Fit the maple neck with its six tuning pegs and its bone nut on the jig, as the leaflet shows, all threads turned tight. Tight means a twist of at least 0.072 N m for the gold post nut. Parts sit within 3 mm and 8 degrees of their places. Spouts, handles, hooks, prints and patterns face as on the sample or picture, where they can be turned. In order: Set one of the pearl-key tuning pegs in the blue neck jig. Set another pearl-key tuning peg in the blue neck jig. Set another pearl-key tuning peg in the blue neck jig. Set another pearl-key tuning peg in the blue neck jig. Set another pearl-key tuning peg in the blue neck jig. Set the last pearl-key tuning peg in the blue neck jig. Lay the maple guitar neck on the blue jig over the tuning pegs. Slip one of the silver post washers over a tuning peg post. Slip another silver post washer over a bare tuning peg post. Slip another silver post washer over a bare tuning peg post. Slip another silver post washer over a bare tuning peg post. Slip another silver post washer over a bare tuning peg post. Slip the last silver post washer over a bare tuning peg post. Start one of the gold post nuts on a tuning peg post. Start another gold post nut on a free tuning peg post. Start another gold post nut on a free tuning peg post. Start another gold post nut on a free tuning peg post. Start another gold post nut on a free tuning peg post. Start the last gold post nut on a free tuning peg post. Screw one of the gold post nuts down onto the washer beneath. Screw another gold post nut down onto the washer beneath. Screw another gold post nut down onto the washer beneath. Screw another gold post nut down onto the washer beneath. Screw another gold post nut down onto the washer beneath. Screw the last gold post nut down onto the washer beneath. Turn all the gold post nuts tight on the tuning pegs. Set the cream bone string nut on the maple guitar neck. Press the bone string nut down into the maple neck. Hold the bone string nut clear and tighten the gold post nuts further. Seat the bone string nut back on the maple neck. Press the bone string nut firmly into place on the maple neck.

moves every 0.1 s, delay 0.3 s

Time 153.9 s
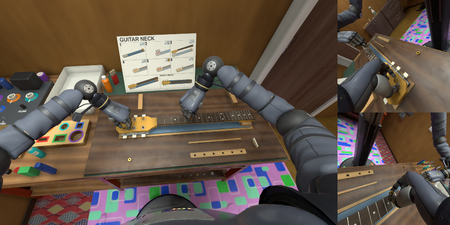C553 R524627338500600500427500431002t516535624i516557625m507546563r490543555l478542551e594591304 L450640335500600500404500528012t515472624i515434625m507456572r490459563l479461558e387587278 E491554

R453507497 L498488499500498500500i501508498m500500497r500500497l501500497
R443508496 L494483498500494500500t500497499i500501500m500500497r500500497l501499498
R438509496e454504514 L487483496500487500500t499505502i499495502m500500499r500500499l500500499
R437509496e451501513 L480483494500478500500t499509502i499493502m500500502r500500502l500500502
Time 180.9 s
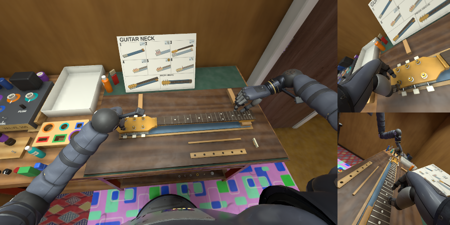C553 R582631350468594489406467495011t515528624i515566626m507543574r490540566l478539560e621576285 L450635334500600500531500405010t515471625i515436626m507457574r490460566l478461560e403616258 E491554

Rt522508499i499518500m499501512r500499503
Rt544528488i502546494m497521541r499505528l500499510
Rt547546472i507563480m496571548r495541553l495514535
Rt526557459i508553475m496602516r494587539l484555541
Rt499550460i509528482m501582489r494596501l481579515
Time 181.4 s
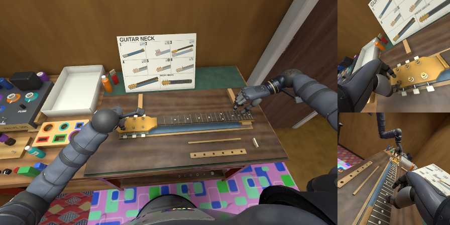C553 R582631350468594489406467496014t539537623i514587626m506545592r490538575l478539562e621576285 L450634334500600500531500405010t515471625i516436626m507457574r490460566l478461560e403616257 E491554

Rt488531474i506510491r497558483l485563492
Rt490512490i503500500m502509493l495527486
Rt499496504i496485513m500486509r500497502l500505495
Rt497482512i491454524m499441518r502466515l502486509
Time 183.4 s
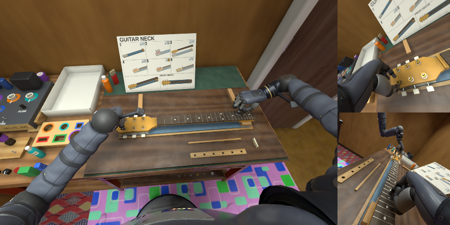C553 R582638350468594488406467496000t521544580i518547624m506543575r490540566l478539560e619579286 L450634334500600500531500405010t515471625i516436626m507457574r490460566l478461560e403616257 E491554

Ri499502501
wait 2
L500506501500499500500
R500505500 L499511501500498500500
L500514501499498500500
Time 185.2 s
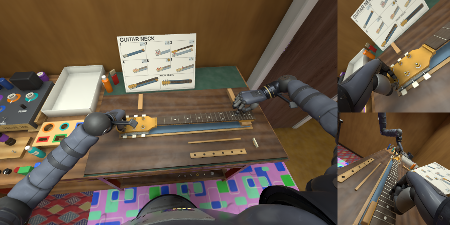C553 R582638350467594489406467495000t521544580i517547624m506543575r490540566l478539560e619579286 L450640335499600500481500402001t515466624i516443625m506456569r490460561l479461556e391609254 E491554

L500502501499544499500t500492498m500500497r500499497l500500498
L500502500500542499500t500493498i500508498m500500497l500499498
L500502500500541499500t500495498i500506498m500499499l500499499
L501502501499540500500t500496499i501505499m500499501r499499501l500499500
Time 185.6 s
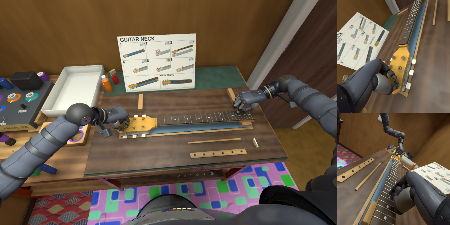C553 R582638350467594489406467495000t521544580i517547624m506543575r490540566l478539560e619579286 L450640335499600500423499436001t515465624i516443625m507456565r491460558l479461553e383598259 E491554

L501502501500540500500t500498500i501504499m500500503r499499502l500500502
L500502500500541500500m500501503r500500503l500500503
L500502500500543500500t499498499i500503499m500501504r500500503
L500502501500546500500r500501503l501501502
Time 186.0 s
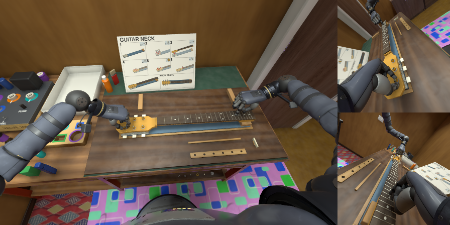C553 R582638350468594489406467495000t521544580i517547624m506543575r490540566l478539560e619579286 L450640335500600500400500490002t516466624i516442626m507456565r490459558l479459553e386595268 E491554

L500502501500548500500i500502499m500500503l501501502
Ri500501500 L500502501500550501500r500500502
L501502500500552501500t500496499i501504499l500500501e527482535
L501502500500553500500t500493498i501508497m500500499r500500499l500499499e522469536
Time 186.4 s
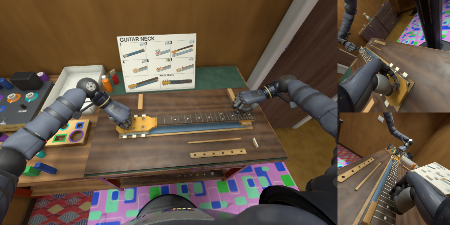C553 R582638350468594489406467495000t521544580i517547624m506543575r490540566l478539560e619579286 L450640335501600500416500554002t515466624i516442626m507457570r490459562l479461556e396592282 E491554

Ri499502500 L500502501500553500500t500490497i502510497m500500497r500500497l500499498e519459535
L500501501500553500500e520456532
Ri500498499 L500501501500552501500t500489497i502511497m500500497r500500497l501499498e520461525
Ri500496499 L500502501500543500500t500490497m500500497r500499497l500499498e516469517
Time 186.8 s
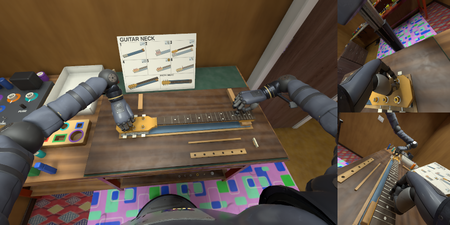C553 R582638350467594489406467495000t521544580i517548624m506543575r490540566l478539560e619579286 L450640334501600500478500598001t516466624i516443625m507456569r490459561l478460556e406580297 E491554

Ri501494498 L500502500500531500500t500493498i501508497m500500498r500500498
Ri501494498 L500502500500516500500t500498499i500503499m500500501r500500501l500500501
Ri501496498 L500501501t500501500i500499500m500500502e502497502
Ri501495498 Lt500502500i500497500e500496501
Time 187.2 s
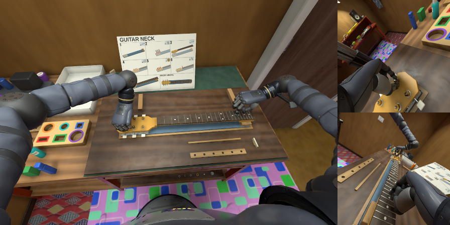C553 R582638350467594489406467495000t521544580i517547624m506543575r490540566l478539560e618579287 L450640334500600500540500592001t515465624i516443626m507456566r490459558l478459553e412567304 E491554

Ri501495498 Lt500503500i500496500l500501501
Lt501504500i500496500
Ri501493497 Lt500501500i499496500m500500501r500500501
Ri501492497 Lt500501500m500501503r500500502l501501502
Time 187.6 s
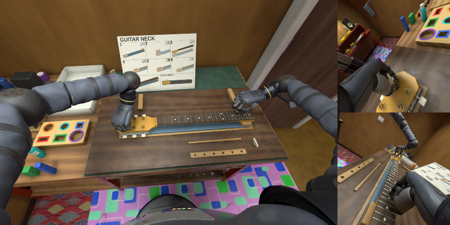C553 R582638350467594489406467495000t521544580i518546623m506543575r490540566l478539560e619579286 L450640334500600500544500590005t515468624i516440626m507456568r490459560l478459554e413566305 E491554

Ri501492496 Lm500500505l501501503
Ri502491496 Lr500500502l501501504
Ri501493496 Lr500500502l500500502
Lm499500502r500500502l500500502
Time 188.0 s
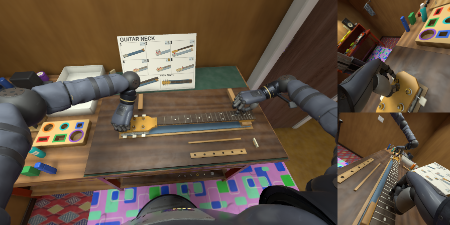C553 R582638350467594489406467495000t521544580i518544623m506543575r490540566l478539560e619579286 L450640334500600500544500590009t515470624i515436626m507457571r490459561l479461557e413566305 E491554

Lr500500502
Lr500500502
L501501501
Ri501495498 L501501501500494500500r500501501
L501501501500482500500
L501502501500467500500
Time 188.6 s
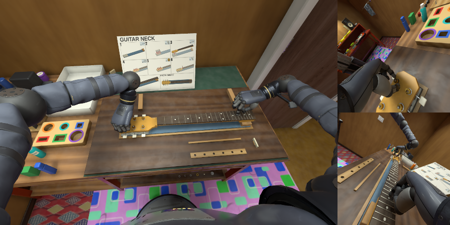C553 R582638350467594489406467495000t521544580i519541621m506543575r490540566l478539560e619579286 L450640334500600500544500590009t515470624i515436626m506457574r490459565l479461560e413566305 E491554

L501502501500454500500e482508489
L500501501500446500500
Ri501496498 L500501500500443500500e466505479
L500501500500443499500
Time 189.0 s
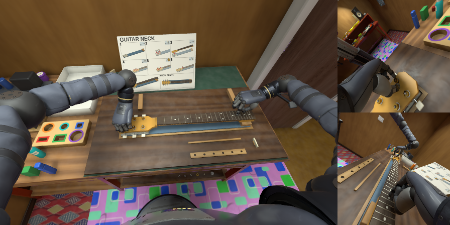C553 R582638350467594489406467495000t521544580i519540621m506543575r490540566l478539560e619579286 L450640335500600501510499599009t515470624i515436626m506457574r490460566l479461560e408569302 E491554

Ri500497498 L501501501500444499500e460503469
Ri500497499 L501501501500445499500
L500501500500448500500e463498465
Ri500498499 L500501500501451500500
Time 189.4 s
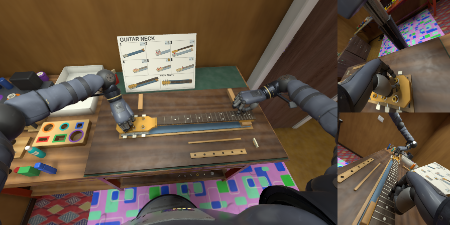C553 R582638350467594489406467495000t521544580i520539621m506543575r490540566l478539560e619579286 L450640335500600500433500574009t515470624i515436626m506457574r490460566l479461560e393571292 E491554

Ri499497498 L501502500501454500500
Ri498499499 L500501500501457500500e479489477
Ri499498498 L499502501500460500500
Ri500496498 L500502501500463500500
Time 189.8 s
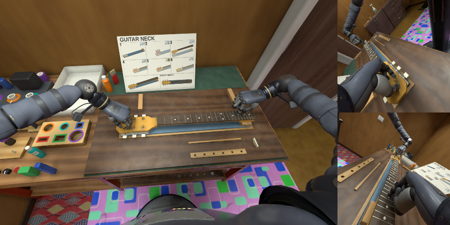C553 R582638350468594489406467495000t521542581i520541622m506543575r490540566l478539560e619579286 L450640335499600500400499508009t515470624i515436626m506457574r490460566l479461560e380570279 E491554

Ri499500500 L502502500500465499500e491500486
L502502500500466499500e494515483
L501502500500464500500e499531480
L500502501500460501500e505541481
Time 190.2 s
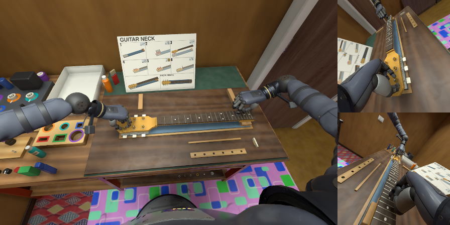C553 R582638350468594489406467495000t521544580i519540621m506543575r490540566l478539560e619579286 L450640335499600500412499452009t515470624i515436626m506457574r490460566l479461560e374567273 E491554

Ri498501500 L498502502500455501500
L499502503500449501500
Ri498502501 L500502503501445501500i499499500
Ri498503501 L500502502501443501500
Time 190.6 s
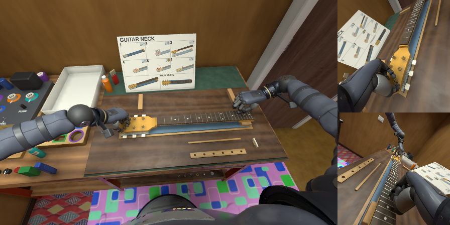C553 R582638350468594489406467495000t521544580i518541622m506543575r490540566l478539560e619579287 L450640334500600499450499413009t515470624i515436625m506457574r490460566l479461560e375581266 E491554

L500501501500446501500t500496500i501505500
Ri498502500 L500501500500457501500i501505500
Ri497502500 L500502500499471501500t500496500i501505500
Ri497503500 L500503500499487501500t500499500i500503499
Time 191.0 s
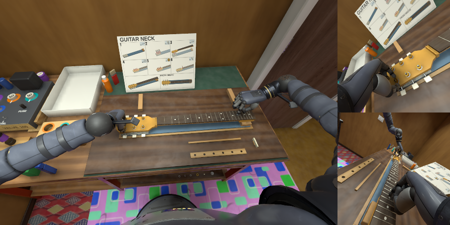C553 R582638350468594489406467496000t521544580i518543623m506543575r490540566l478539560e619579286 L450640335501600500528500404009t515470624i515436626m506457574r490460566l479461560e388595271 E491554

Ri497503500 L500503501499502501500t500495499i500507498m500500499r500500499l500500499e499496503
Ri497504501 L500502501499516501500t501490497i502511496m500500497r500500497l501500497e486489497
Ri496504501 L500502501500529500500t501488496i502512496
Ri496505501 L500502501500544499500t501488496m500500497r500500497l501499497
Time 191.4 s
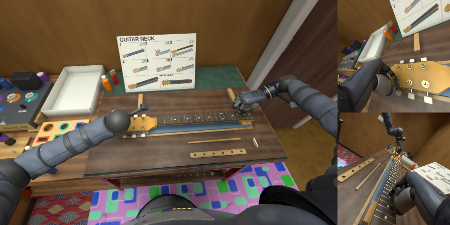C553 R582638350468594489406467496000t521543581i518543623m506543575r490540566l478539560e618579286 L450640335500600500558500419003t515467624i516441625m506457574r490460566l479461560e394599274 E491554

Ri496505501 L500502500499553500500m500500497r500500497l501500497e463468480
Ri496506501 L500502500500554500500m500500497l500500498
Ri496506501 L500502500500551499500m500500497r500500497l500500498
Ri495507502 L500502500499546499500e484468499
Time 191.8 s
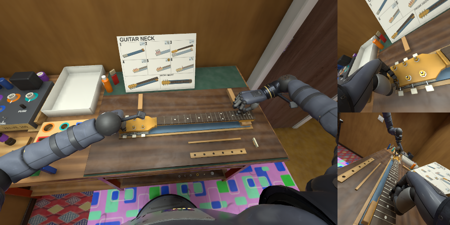C553 R582638350468594489406467496000t521543580i518544623m506543575r490540566l478539560e619579286 L450640335500600500512500401001t516465624i516443625m506456571r491460562l479461556e381589268 E491554

Ri495507502 L500502501499542499500m500500497r499499497l500499498
Ri495508502 L500502501499539499500
Ri495508501 L500502501500537499500m500500497l500499498
L500502501500537499500
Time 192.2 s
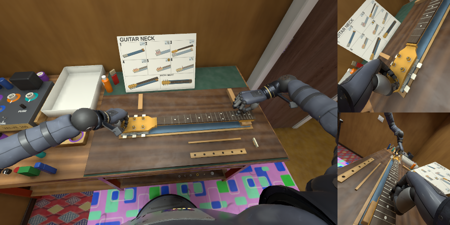C553 R582638350468594489406467495000t521544580i517547624m506543575r490540566l478539560e619579286 L450640335499600500437499422001t516465624i516443625m506456567r490460558l479460553e374577267 E491554

R499504500 L500502501500539500500t500488496m500499498r500499499l500499499
L500502501500541500500
L500502500500543500500
L501502500499545500500t499489496m500500499r500498499
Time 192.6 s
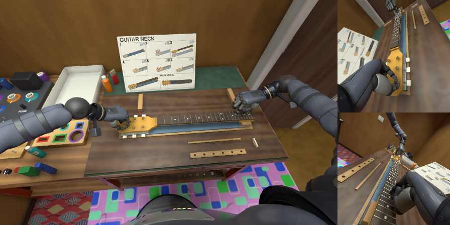C553 R582638350468594489406467495000t521544580i517550625m506543575r490540566l478539560e618579286 L450640335500600500408500460001t516465624i516443625m506456564r490459557l478459552e376573272 E491554

L500502501499548500500e528502533
Ri495505501 L500502501500551500500
L500502500500554501500
Ri496504500 L500502500500556501500e539492536
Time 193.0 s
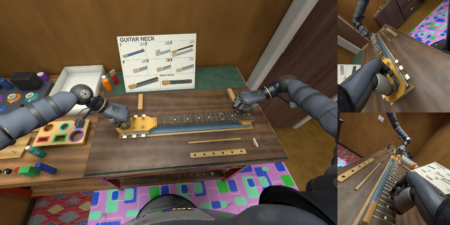C553 R582638350468594489406467495000t521544580i517549625m506543575r490540566l478539560e619579286 L450640335500600500403500522002t516465624i516443625m506455563r490458556l478459551e385576283 E491554

L500502501500557501500
Ri496502500 L500502501500558501500e537489528
Ri496500500 L500502501500558502500
Ri497500500 L500502501500555502500
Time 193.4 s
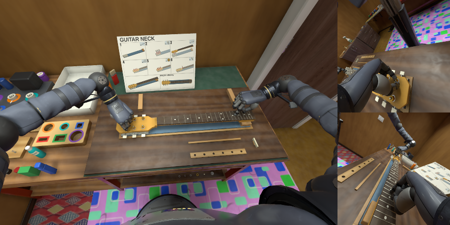C553 R582638350468594489406467495000t521544580i516552625m506543575r490540566l478539560e619579286 L450640335501600501448500585001t516465624i516443625m506455563r490457556l478459551e400574296 E491554

L500502501500544501500e518488512
L500502501500531501500t498493498i501507498e512482510
Ri497499499 L500502501500516501500t499498500i500502500
Ri497499499 Lt500501500i500499500
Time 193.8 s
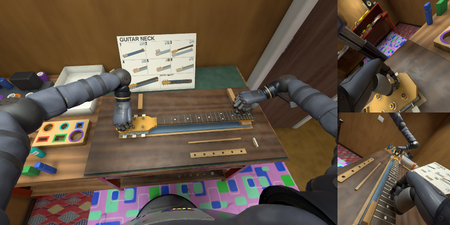C553 R582638350467594489406467495000t521544580i516552626m506543575r490540566l478539560e618579286 L450640334501600500525500597001t516465624i516443625m506455563r490457556l478459551e411569304 E491554

Ri498498499 L500502501t501502500i500498500
Ri498497499 Lt500503500i499497500
Ri498496499 Li500498500
Ri499495498 Lt500501500i500498500
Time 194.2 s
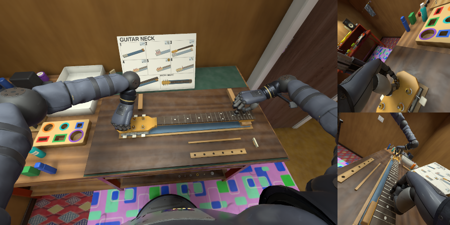C553 R582638350467594489406467495000t521544580i517552625m506543575r490540566l478539560e619579286 L450640334500600499544500590004t516467624i516441625m506455563r490457556l478459551e413566305 E491554

L500502500500496500500i500498500
Ri499495498 L500501501500486500500
Ri500493498 L500501501500474500500i499498500
Ri500492497 L500502501501461500500i500498500m500500502r500501501l500501501e485505492
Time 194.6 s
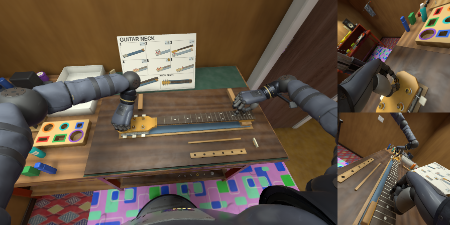C553 R582638350467594489406467495000t521544580i517551625m506543575r490540566l478539560e619579286 L450640335500600500543500590006t516469624i516440625m506455563r490457556l478459551e413566305 E491554

Ri500492497 L500502501501451500500t499501500r500501502l500501504
Ri501492496 L500502501500447500500
Ri501491496 L500502500500446500500i499498500m500500502r500501502l501501503e467504480
Ri501491496 L501501500500447500500
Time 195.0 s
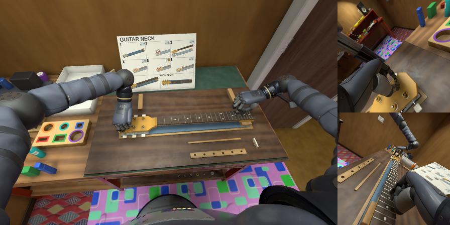C553 R582638350467594489406467495000t521544580i517548625m506543575r490540566l478539560e619579286 L450640335500600501490499599007t516469624i516438625m506455564r490458557l478459553e407569301 E491554

L501501501500448499500i499498501m500500502r500500502
Ri501492497 L501502501500450499500m500500502r500500502
Ri502492496 L500502500500452500500m500500502e467498469
Ri502492496 L500502500501454500500i499499500
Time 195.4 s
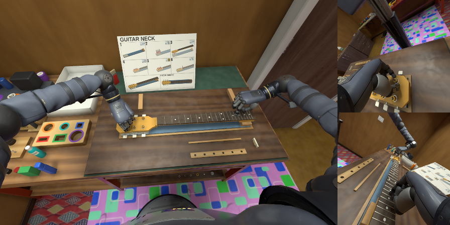C553 R582638350467594489406467495000t521544580i518544623m506543575r490540566l478539560e619579286 L450640335500600500422500563009t515469624i515436625m506455566r490459559l478460556e392571291 E491554

Ri500496498 L500502501501457500500m500501501
Ri499497499 L501502500500459500500m500501501e480491477
Ri498500500 L501502501500461500500
Ri500497498 L500502501500463500500
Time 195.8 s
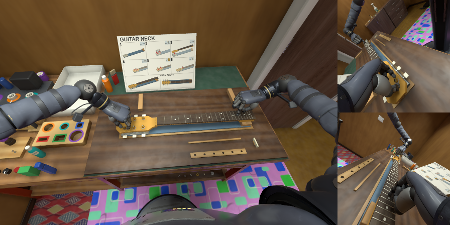C553 R582638350467594489406467495000t521544580i521538620m506543575r490540566l478539560e619579286 L450640335500600500400500507009t515469624i515436625m506456568r490459561l479460556e380569279 E491554

Ri499499499 L500502501500466500500i499500500m500500501r500500501e492500487
Ri498499499 L500502500500466500500e494515483
L500502500500465500500e498528481
Ri497502500 L500503501500463500500e503536482
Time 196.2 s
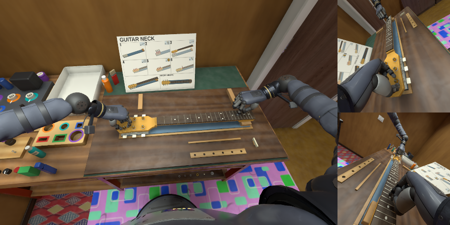C553 R582638350468594489406467496000t521542581i521541622m506543575r490540566l478539560e618579286 L450640335499600500412499453008t515469624i515436625m506457568r490459561l479460556e374566273 E491554

L500502502500458501500
L499502502500454501500
L499502502501450501500
Ri498501500 L499502502500448501500i500501500l500500501
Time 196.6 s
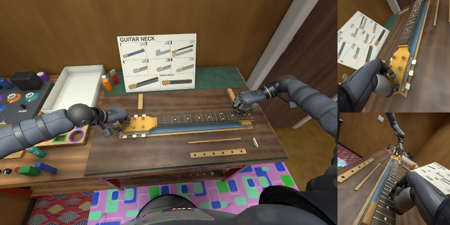C553 R582638350468594489406467495000t521544580i518542622m506543575r490540566l478539560e619579287 L450640335500600499455499411008t515469624i515436625m506457569r490459561l479460556e375579266 E491554

Ri498500500 L500502501500446501500
L501502501500449501500t500497500i501505500m500500505r500501505l500501504e538525525
L501502500500459501500
Ri499499499 L501502500499471501500
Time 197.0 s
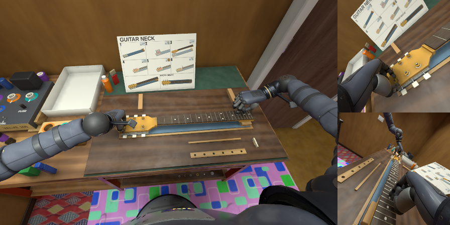C553 R582638350468594489406467495000t521544580i518542622m506543575r490540566l478539560e619579286 L450640335501600500518500402008t515469624i515436625m506457569r490459562l478460556e386593270 E491554

Ri499498499 L500503500499486501500t500501500i500501500
L500503501499500501500t500496499i500505498m500500499r500500499l501499499
L500502500499514501500t500491498i501509497m500500497r500500497l501500497
Ri500497499 L500502500499527501500t501488497i502511496l501500497e477484492
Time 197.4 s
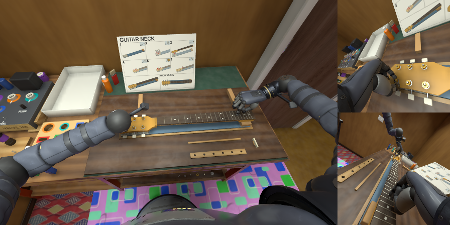C553 R582638350468594489406467495000t521544580i518542622m506543575r490540566l478539560e618579286 L450640335501600501566500425004t515467624i516441625m506457574r490460566l478461560e396599276 E491554

L500502501500540500500m500500497r500500497l501500497
L500502501500549500500i502511497m500500497r500500497l501500497
L500503501499553500500m500500497
L500503501499553499500m500500497r500500497l500500498e471467485
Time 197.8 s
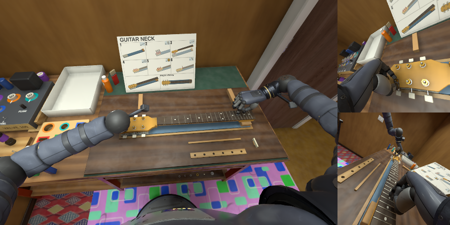C553 R582638350467594489406467495000t521544580i518541622m506543575r490540566l478539560e619579286 L450640335500600500544500410001t516466624i516443625m507457571r490460564l479461557e387593272 E491554

L501503500500550499500t499489496i501510496m500500497l500500498
Ri499499499 L501503500500547499500t499490497i501509497m500500497r499500497e485467500
L501503500499542499500t499491497i501508497m500500497l500499498e491464510
Ri499499499 L500503500499537499500t500490497m500500497r500499498e497464517
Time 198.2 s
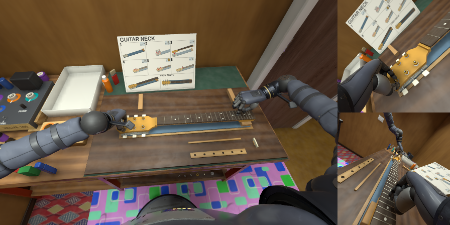C553 R582638350468594489406467495000t521544580i519540621m506543575r490540566l478539560e619579287 L450640335499600500470499405001t517466624i516444625m507456568r491460560l479461554e376580267 E491554

L499503500500534500500i502509497m500499498l500499499e502467520
L499503501500533500500r500499499l500499499
L499503501500533500500i502510496m500499499r499499499
L500503501499536500500
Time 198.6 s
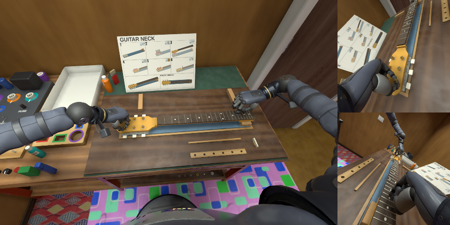C553 R582638350468594489406467495000t521544580i518541621m506543575r490540566l478539560e619579286 L450640335500600500422500438001t516466624i516443625m507456564r490460557l479460552e374566273 E491554

Ri500497499 L500503501499539500500
L500503501499542499500r500498499l500499500
L500503501499544500500t499490496e524505527
L500503500500546500500t499490497
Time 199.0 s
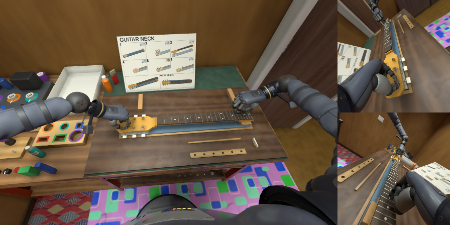C553 R582638350468594489406467495000t521544580i518541621m506543575r490540566l478539560e619579287 L450640335499600500401499484002t516466624i516443625m507455563r490459557l478459551e378568279 E491554

L500502501500549500500
L500502501499551501500
L500502501499553501500e539497531
Ri499499499 L500502501500554501500
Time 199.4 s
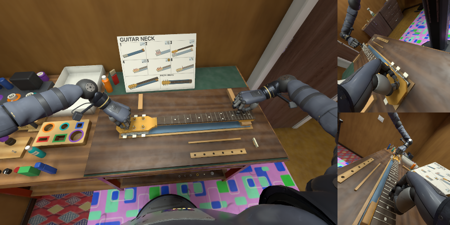C553 R582638350468594489406467495000t521544580i518541622m506543575r490540566l478539560e619579286 L450640335501600501412500547002t517465624i516443625m507455563r490457556l478458551e389570290 E491554

L500502501500554500500e536492525
L500502501500555501500
L500502501500553501500
L500502501500543501500
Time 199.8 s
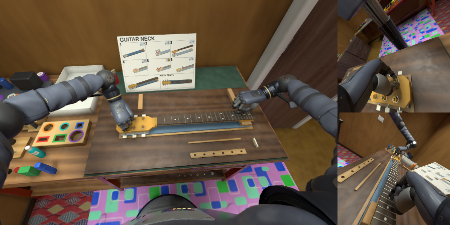C553 R582638350468594489406467495000t521544580i518541621m506543575r490540566l478539560e619579286 L450640335501600501469500595002t516465624i516443625m507455563r490457556l478458551e405568301 E491554

L500502501499530501500t499493498i501508498
L500502501500515501500t500498499i501502499
Ri500497499 Lt500501500i500499500
Lt500502500i500498500
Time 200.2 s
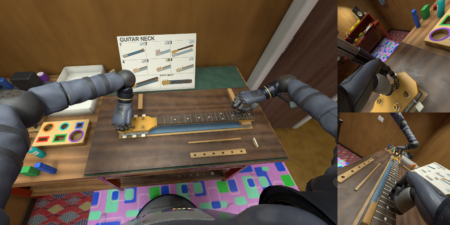C553 R582638350467594489406467495000t521544580i518541621m506543575r490540566l478539560e619579286 L450640334500600500536500593002t516465624i516443625m507455563r490457556l478458551e412566305 E491554

Lt500503500i499497500
hold
Li500497500
Ri500499499 L501501501499497500500t500502500e501497501
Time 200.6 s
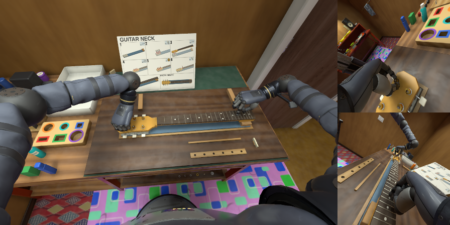C553 R582638350468594489406467495000t521544580i519540621m506543575r490540566l478539560e619579286 L450640334500600500544500590005t516468624i516440625m507455563r490457556l478458551e413566305 E491554

Ri499499499e501497501 L501501501499488500500e499499499
L501501501500476500500
L500502501500462500500i499499500m500501505r500501502l500500502
L500502501500451500500t499501501m500502507r500502506l500501504e477507486
L500502501500447500500i499498501m500501508r500501504l500501503
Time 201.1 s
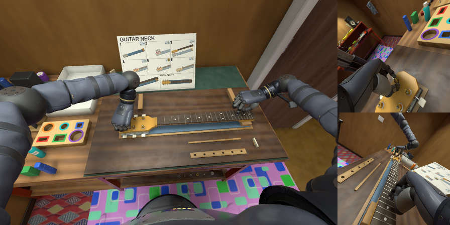C553 R582638350468594489406467495000t521544580i518541621m506543575r490540566l478539560e619578287 L450640334500600500532500595008t516470624i516438625m507455563r490457556l478458551e412566304 E491554

L500502500500446500500e466504479
Ri500498499 L500502500500447499500r500500502l500500502
Ri500497499 L499502500501448499500t502500500i500501500
L500502501501449500500e463500469
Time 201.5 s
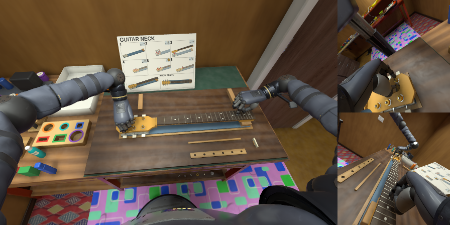C553 R582638350468594489406467495000t521544580i518541621m506543575r490540566l478539560e619578287 L450640335499600500463500593009t514470624i515436625m507457570r490458560l478459554e401569298 E491554

L500503501500451500500r500500502
L501503501500454499500r500501501l501501501
L500502501501457500500i500499500r500501501e475493473
Ri499499499 L500502501501459500500
